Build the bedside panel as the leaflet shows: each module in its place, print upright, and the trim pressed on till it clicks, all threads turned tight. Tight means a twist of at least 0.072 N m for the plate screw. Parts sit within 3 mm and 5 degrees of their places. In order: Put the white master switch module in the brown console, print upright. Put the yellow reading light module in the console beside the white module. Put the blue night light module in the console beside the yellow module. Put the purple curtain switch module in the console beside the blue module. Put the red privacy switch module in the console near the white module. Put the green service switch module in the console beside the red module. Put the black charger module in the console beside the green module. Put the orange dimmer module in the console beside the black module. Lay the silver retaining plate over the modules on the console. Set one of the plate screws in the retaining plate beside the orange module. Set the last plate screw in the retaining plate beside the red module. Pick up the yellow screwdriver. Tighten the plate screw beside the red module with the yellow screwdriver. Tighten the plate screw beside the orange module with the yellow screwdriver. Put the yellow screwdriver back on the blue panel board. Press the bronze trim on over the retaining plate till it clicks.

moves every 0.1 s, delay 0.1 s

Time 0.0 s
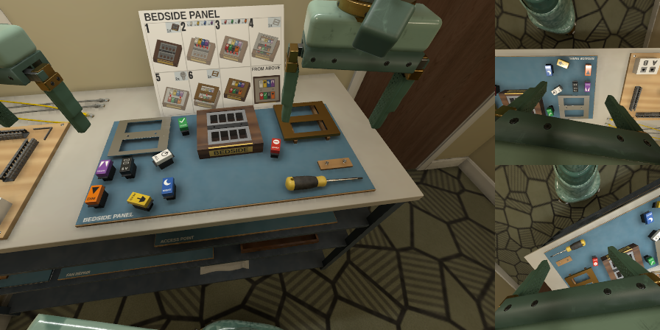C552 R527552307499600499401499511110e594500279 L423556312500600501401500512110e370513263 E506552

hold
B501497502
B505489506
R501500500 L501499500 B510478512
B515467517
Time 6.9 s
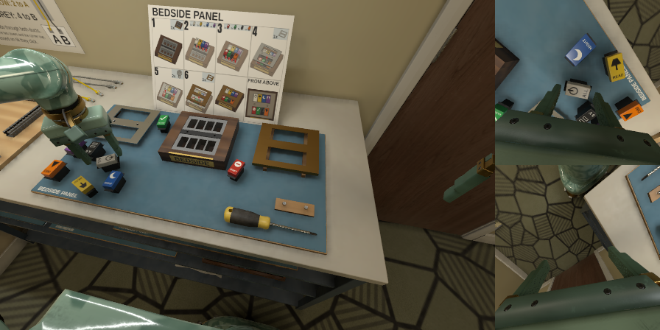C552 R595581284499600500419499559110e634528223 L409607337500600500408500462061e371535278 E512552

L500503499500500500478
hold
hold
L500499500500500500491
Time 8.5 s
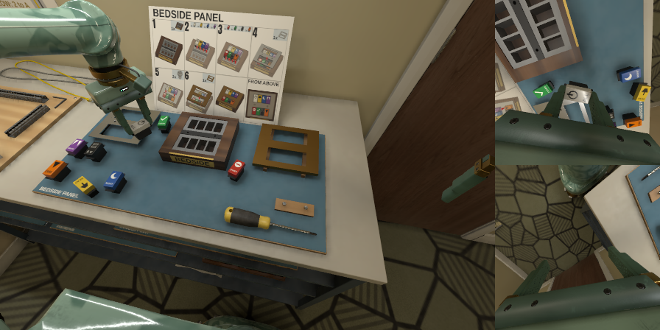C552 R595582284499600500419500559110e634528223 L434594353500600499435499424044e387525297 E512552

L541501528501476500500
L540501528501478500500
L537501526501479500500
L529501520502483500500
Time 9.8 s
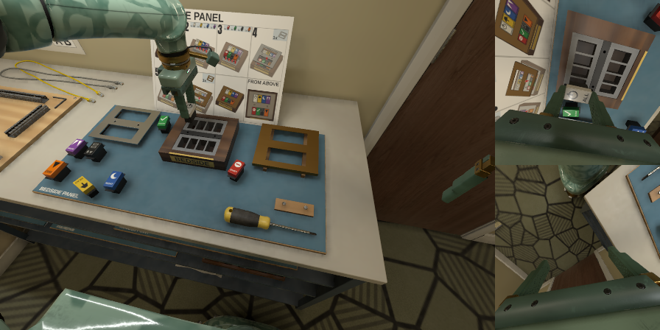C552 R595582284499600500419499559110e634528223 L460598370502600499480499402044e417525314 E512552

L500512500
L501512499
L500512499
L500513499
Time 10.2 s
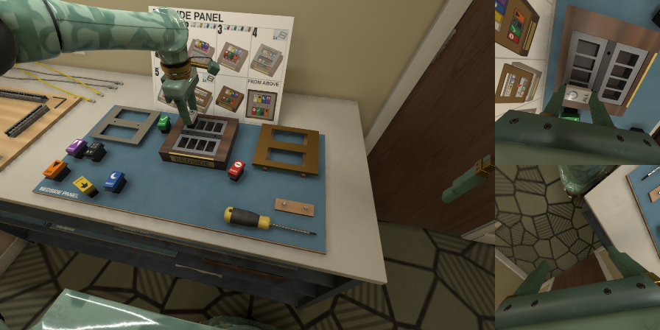C552 R595582284499600500419499559110e634528223 L460603370502600499481500402044e417528315 E512552

L500513499e502504501
L500507500e503501501
L500502500
hold
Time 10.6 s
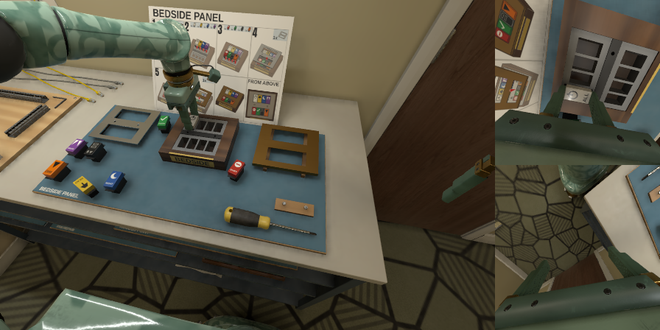C552 R595582284499600500419499559110e634528223 L460606370502600499481500402044e418529316 E512552

hold
L500501499500500500510
L500501499500500500508
hold
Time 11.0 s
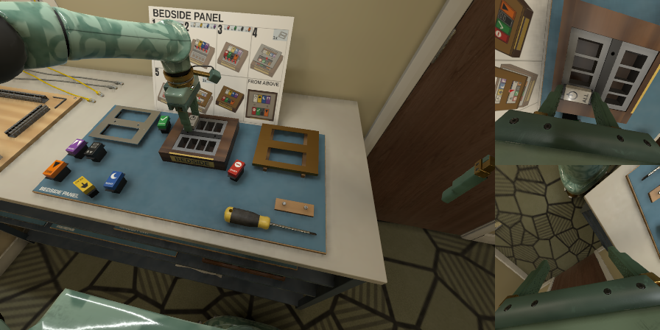C552 R595582284499600500419499559110e634528223 L460607370502600499481499402052e418529315 E512552

hold
L499494500
L499484499500501499500
L493479493500507499500
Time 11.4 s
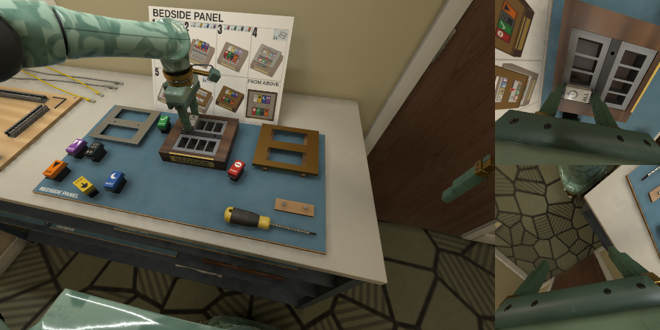C552 R595582284499600500419499559110e634528223 L460605370502600499480500402052e418529315 E512552

L482482482500518500500
L471489473500529500503
L465497468500534500500
L463501466500536500500
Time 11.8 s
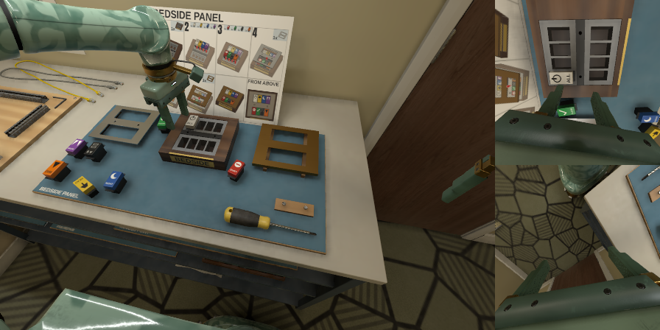C552 R595582284499600500419499559110e634528223 L449599360502600500445501416055e401525308 E512552

L463502466500537500500
L463502466500538500500
L463502466500537500500
L463503465500537500500
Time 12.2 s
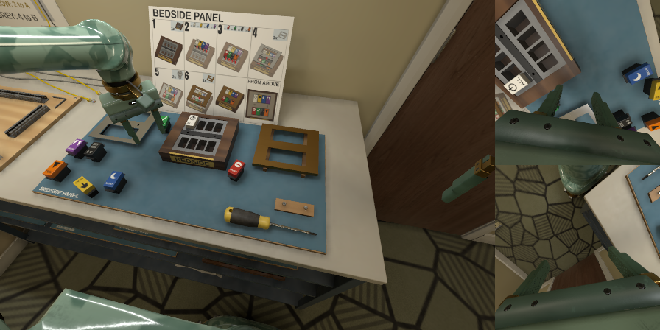C552 R595582284499600500419499559110e634528223 L435600348502600500412502452055e387528298 E512552

L463502465499537500503
L463502465499537500500
L463502466500537500500
L464503467500537500500
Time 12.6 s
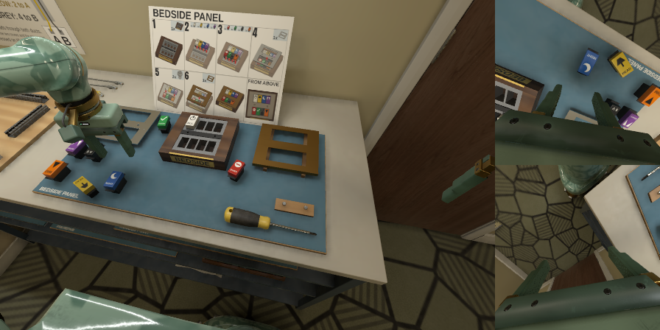C552 R595582284499600500419499559110e634528223 L417601332502600500401502512058e369536276 E512552

L465503468500535500500
L470502472500530500500
L477501478499523500500
L486501487499514500500
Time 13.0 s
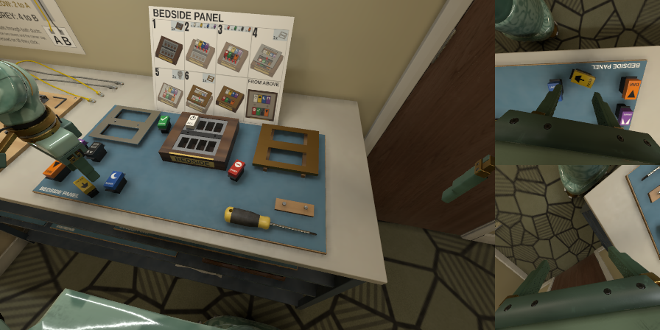C552 R595582284499600500419499559110e634528223 L405602321502600501414502551058e364540262 E512552

L494501494
L498500498500501501500
hold
hold
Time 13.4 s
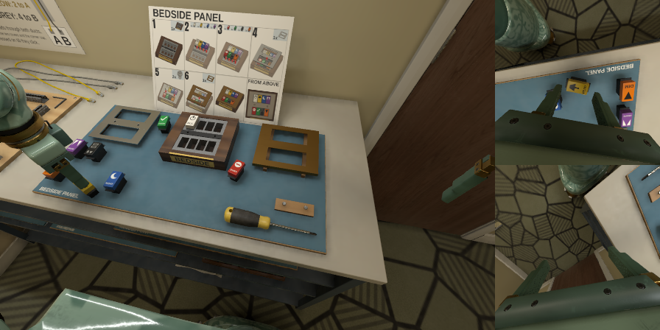C552 R595582284499600500419499559110e634528223 L402602319501600500419501558058e363542257 E512552

L501508500
L501516500
L500517500
L499515500
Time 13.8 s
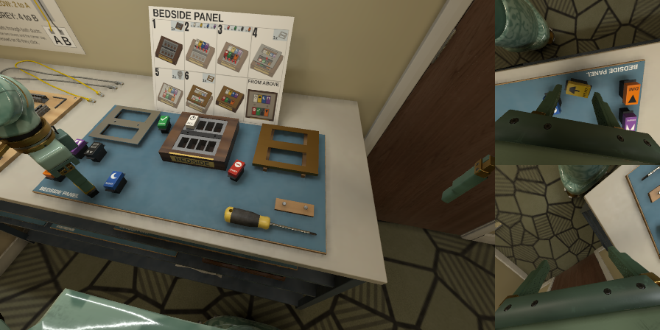C552 R595582284499600500419499559110e634528223 L403607319501600500419501558058e363542258 E512552

L500509500
L500502499500500500481
L500499499
hold
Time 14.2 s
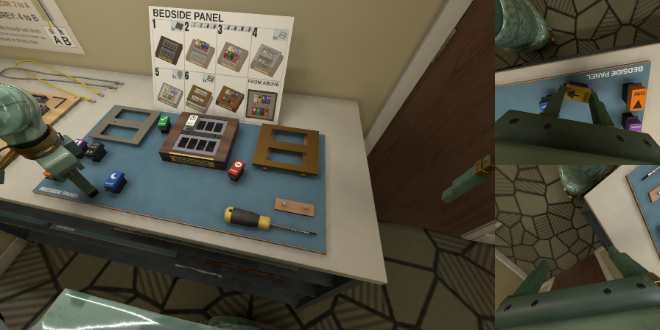C552 R595582284499600500419499559110e634528223 L402609319501600500419501558044e363542259 E512552

L500500500500500500491
L500498500
L500489500
L501477500500499500500
L503468502500497500500
L508465507500493500500
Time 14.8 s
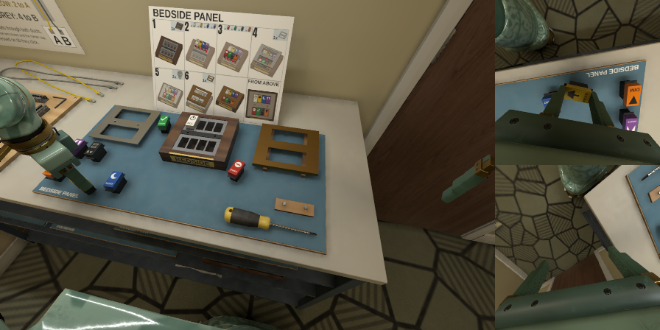C552 R595582284499600500419499559110e634528223 L403603319501600500418501557044e363541258 E512552

L520474516499482500500
L531486525499472500500
L537496530500467501500
L539499531500465501500
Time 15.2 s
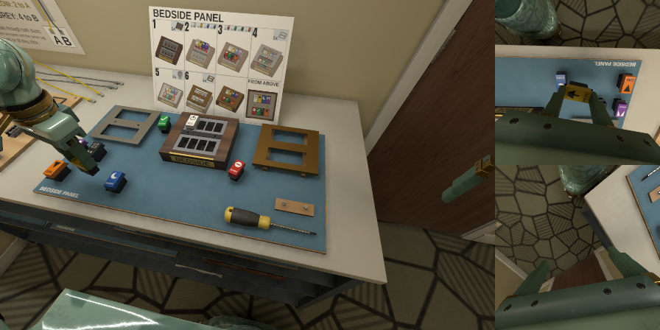C552 R595582284499600500419500559110e634528223 L413593327501600499404501529044e368537273 E512552

L539500531500465500500e525479544
L539501531501465500500e528476541
L538500532501464500500
L538501531501465500500
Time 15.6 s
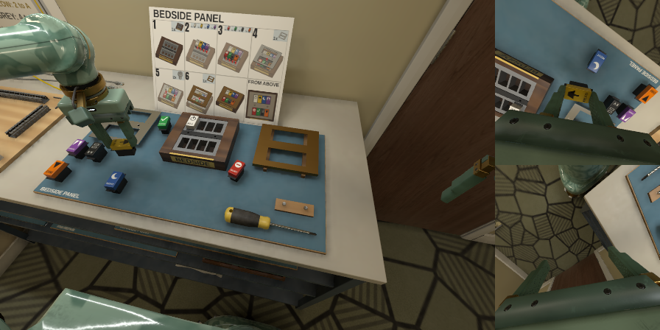C552 R595582284499600500419500559110e634528223 L428594339501600499401501484044e377530288 E512552

L539500531501465500500
L539501531501465500500
L539501531501464500500
L538500532501464500500
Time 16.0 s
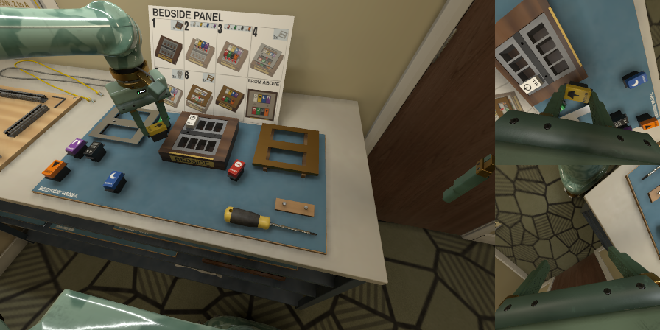C552 R595582284499600500419500559110e634528223 L445594352501600499423500436044e393525303 E512552

L536500531501466500500
L534501528501469500500
L527500522501475500500
L519499516501482500500
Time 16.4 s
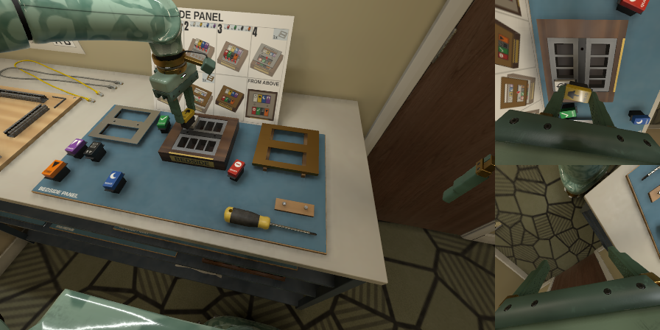C552 R595582284499600500419500559110e634528223 L463594365501600499468499405044e416523314 E512552

L509500509501490500500
hold
hold
hold
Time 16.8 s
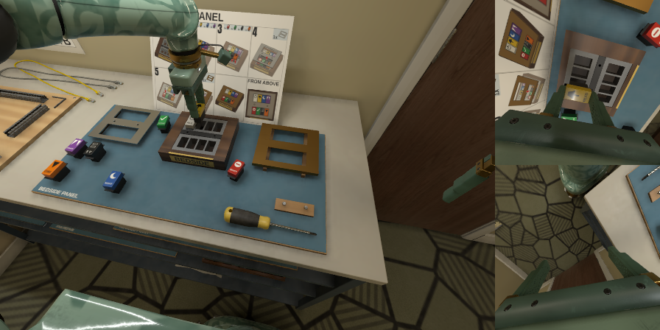C552 R595582284499600500419499559110e634528223 L467594369501600500480500402044e420523315 E512552

L500499499
hold
L500503500
L500509500
L500512499
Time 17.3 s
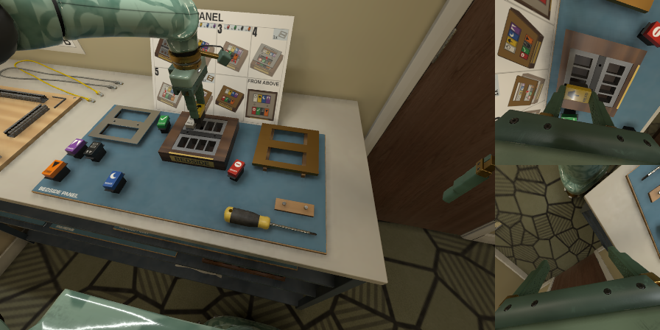C552 R595582284499600500419499559110e634528223 L467596369501600500480500402044e420524315 E512552

L499511499
L499511499
L500512500
L500513500
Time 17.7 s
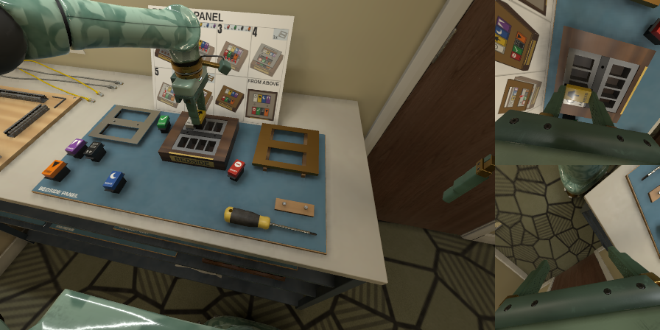C552 R595582284499600500419499559110e634528223 L467601369501600500480500402044e420527316 E512552

L500514499
L500510499
hold
hold
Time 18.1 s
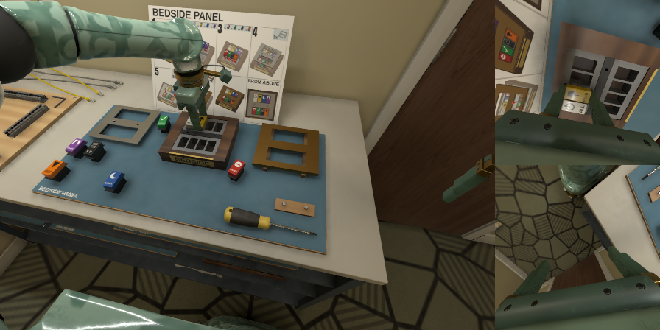C552 R595582284499600500419499559110e634528223 L467605369501600500480500402044e421529316 E512552

hold
L500501500500500500510
L500501500500500500508
hold
hold
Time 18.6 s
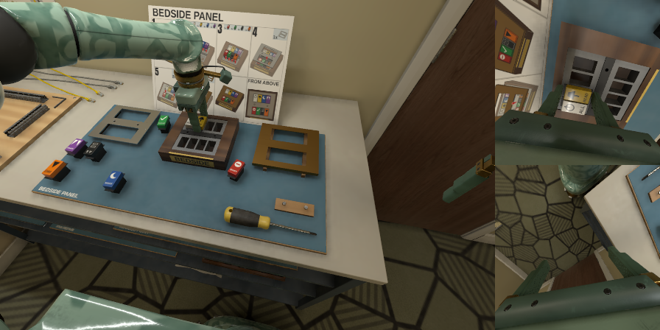C552 R595582284499600500419499559110e634528223 L467606369501600500480500402052e421529316 E512552

L500493499e502494500
L499483499e500487498
L493479492
L482483481
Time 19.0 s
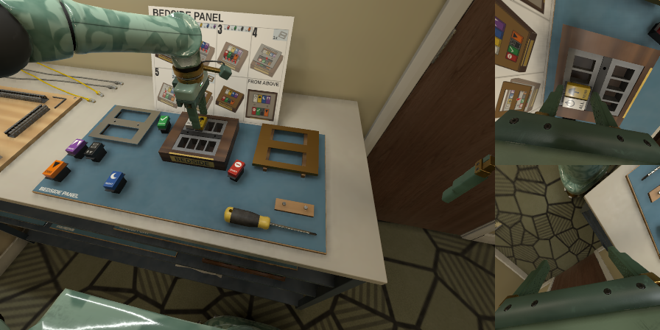C552 R595582284499600500419499559110e634528223 L466602369501600500480501402052e421527316 E512552

L472490472500500500503
L466497466499500500500
L465501464
L465503464
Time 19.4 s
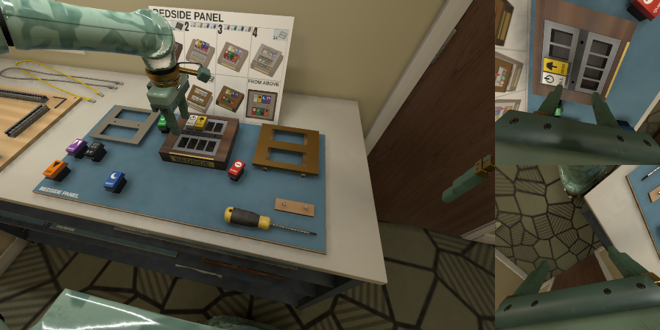C552 R595582284499600500419499559110e634528223 L454599357501600501480501402055e406522309 E512552

L465503463
L464503462
L464503463499499500503
L465503464e461517463
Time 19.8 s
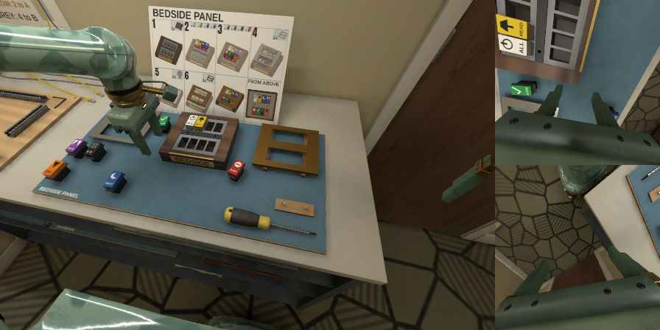C552 R595582284499600500419499559110e634528223 L437600339501600501480501402058e384524294 E512552

L465503464e463524461
L466503465e469526458
L471502470
L478501478
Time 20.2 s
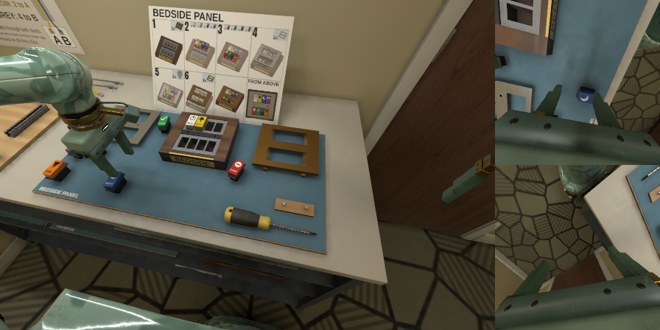C552 R595582284499600500419499559110e634528223 L423601325502600501481501402058e370534276 E512552

L487501486499500500503
L494501494
hold
hold
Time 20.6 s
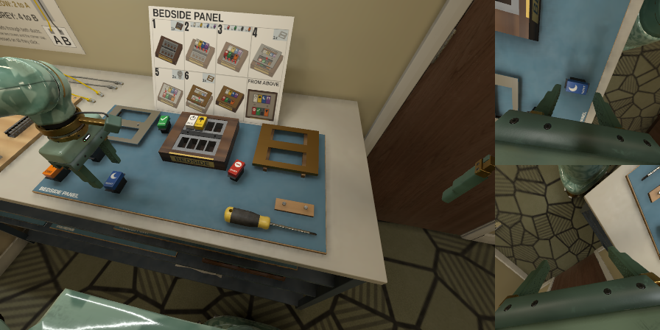C552 R595582284499600500419499559110e634528223 L419602322502600500481500402061e367536271 E512552

hold
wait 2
L500508500501499501500
L500516500501498501500
L499518500
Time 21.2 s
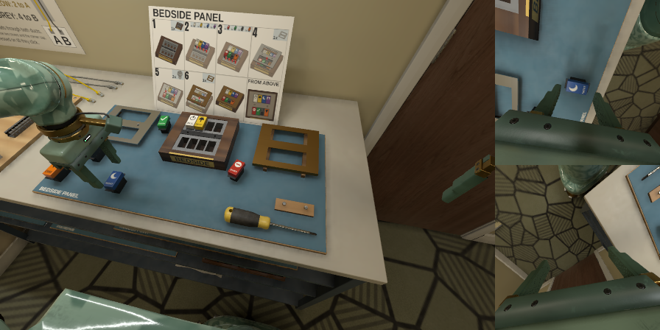C552 R595582284499600500419499559110e634528223 L419604322501600500482501402061e367536272 E512552

L499515500
L500509499
hold
hold
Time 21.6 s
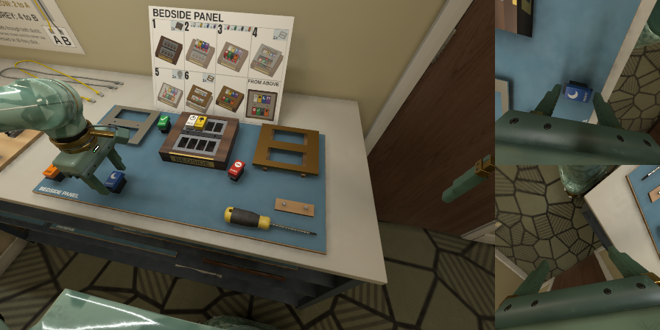C552 R595582284499600500419499559110e634528223 L419609322501600500483500402061e368537273 E512552

L500499500500500500478
hold
hold
L500500500500500500492
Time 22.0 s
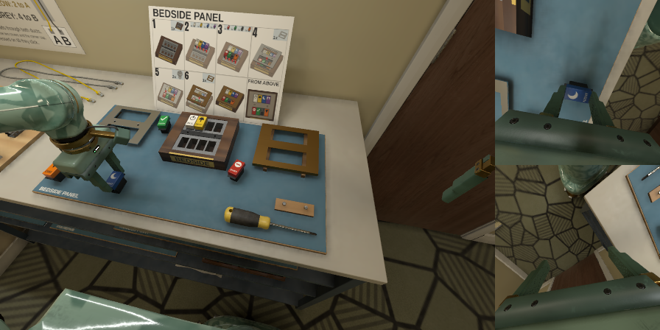C552 R595582284499600500419499559110e634528223 L419609322501600500483500402044e368537273 E512552

L500498500500500500492
L500489500
L500478500
L503468502
L508463506
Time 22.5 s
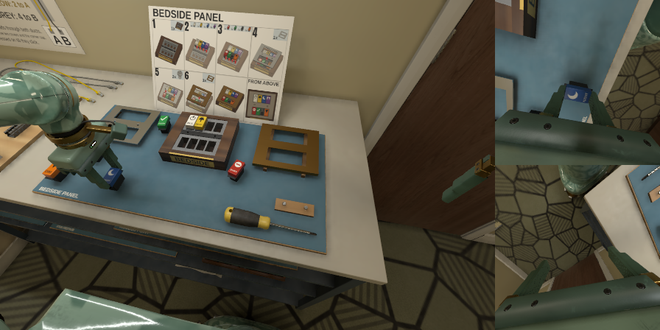C552 R595582284499600500419499559110e634528223 L419605322501600501483501402044e367537272 E512552

L519473516
L530486526
L536496532
L538500533
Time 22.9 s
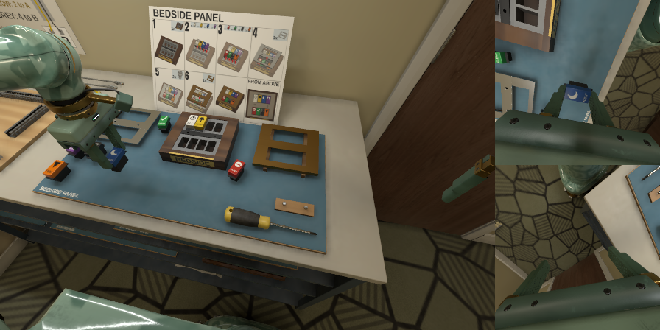C552 R595582284499600500419500559110e634528223 L429593330500600500482500402044e376528286 E512552

L538501532501501499500
L538501533
L538501533501501500500
L538501533
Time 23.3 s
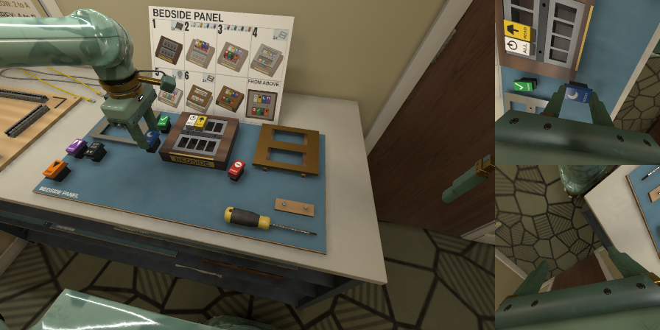C552 R595582284499600500419500559110e634528223 L446594344501600499482499402044e392525302 E512552

L538501533
L537501533
L536500532501501499500
L534501529
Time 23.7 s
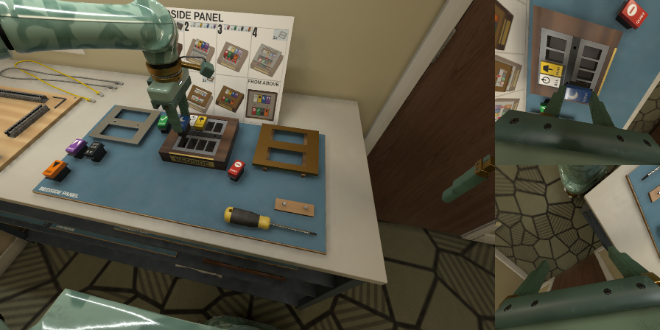C552 R595582284499600500419500559110e634528223 L462594358501600499481499402044e411525312 E512552

L527501523
L518500517
L509500509
L502500503501500500500
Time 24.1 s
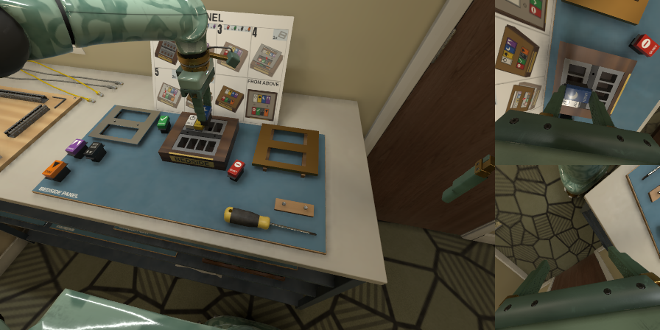C552 R595582284499600500419500559110e634528223 L473594367501600499480499402044e422527316 E512552

hold
hold
hold
hold
L500506500500501500500
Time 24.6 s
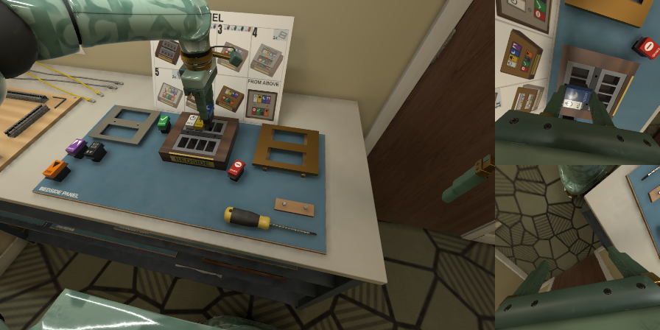C552 R595582284499600500419499559110e634528223 L473595367501600500480500402044e422527316 E512552

L499512500
L499513499
L499511499
L500512499
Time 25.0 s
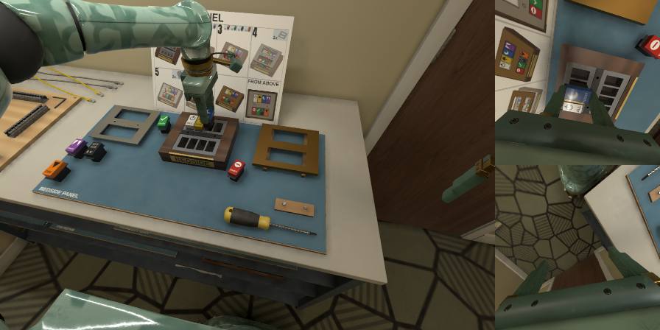C552 R595582284499600500419499559110e634528223 L473599367501600500479500402044e422530317 E512552

L500513500
L500513500
L500512499
L500507499
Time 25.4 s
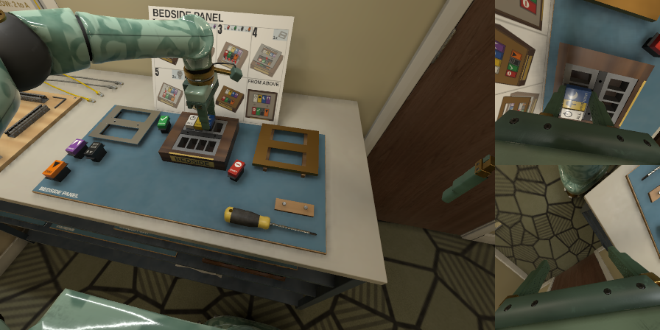C552 R595582284499600500419499559110e634528223 L473604368501600500479500402044e423533317 E512552

hold
hold
L500501500500500500510
L500501500500500500508
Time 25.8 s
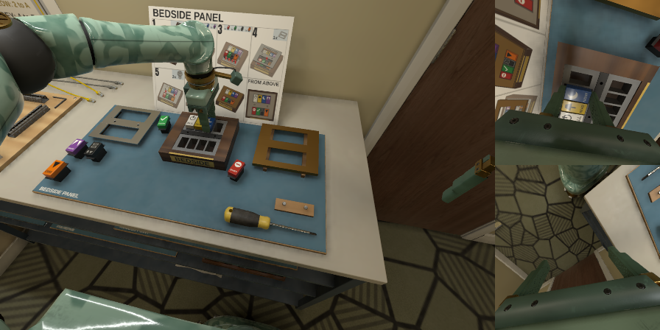C552 R595582284499600500419499559110e634528223 L473606368501600500479500402044e423534317 E512552

hold
hold
L500497499
L499488499
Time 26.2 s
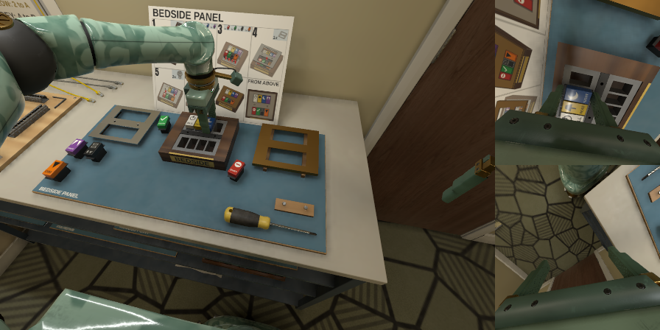C552 R595582284499600500419499559110e634528223 L473606368501600500479500402052e423534317 E512552

L496479499
L482480496
L466487492499501500503
L454494490
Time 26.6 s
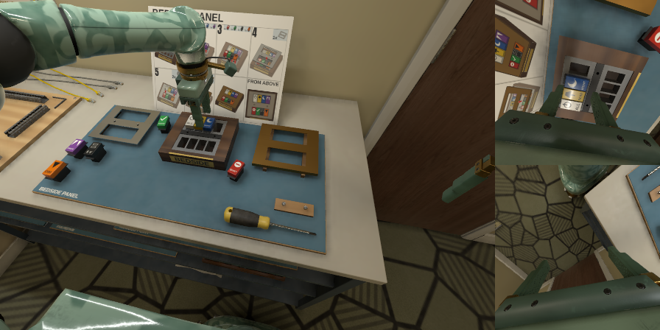C552 R595582284499600500419499559110e634528223 L465599366501600500479500402054e415530315 E512552

L450499489500501500500
L450501489500501500500
L450502489
L450502489499501500500
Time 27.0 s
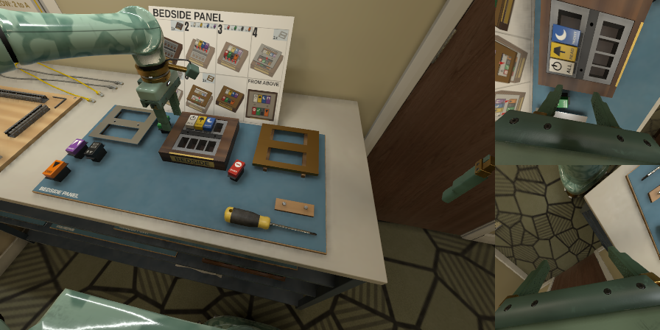C552 R595582284499600500419499559110e634528223 L444599362501600500477500403055e398530307 E512552

L450502489499501500503
L450502489
L450501489500501501500
L450501489
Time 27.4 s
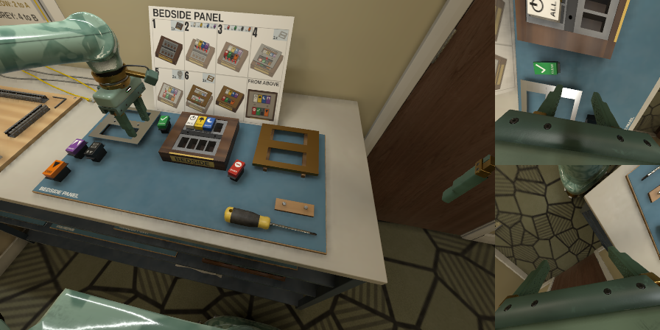C552 R595582284499600500419499559110e634528223 L422600358501600500476500403055e384533296 E512552

L450502489500501500500
L450502489
L450502489500501500503
L452502490
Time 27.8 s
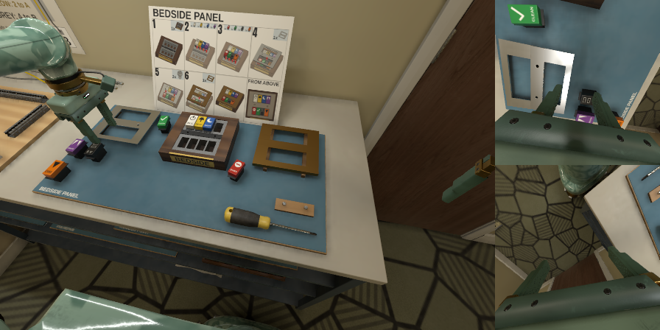C552 R595582284499600500419499559110e634528223 L400601353502600500475501403059e375535285 E512552

L455501491
L465501492
L475501494
L487500497500501501500
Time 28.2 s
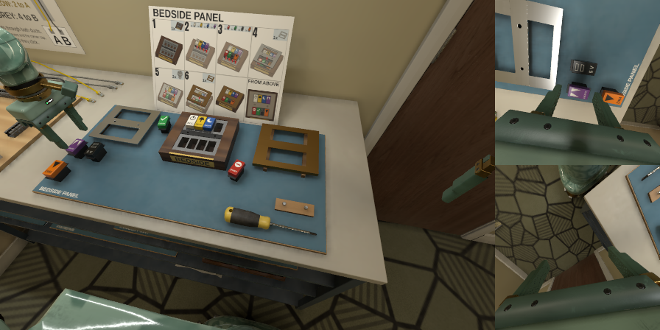C552 R595582284499600500419499559110e634528223 L384602350502600500474501403059e371537279 E512552

L496500499
L500500500500500500500
hold
L500500500
L501507500500498500500
